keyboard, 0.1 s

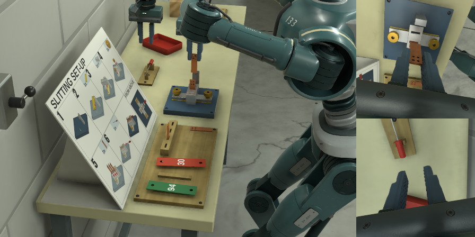R -102 784 1830, -1 100 0, -99 -1 16, 25. L 60 732 1584, 0 100 -1, 98 0 -20, 18. Base. Camera 891, 1 52 86, 100 -1 0

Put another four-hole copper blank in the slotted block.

L> f9 w1 x5
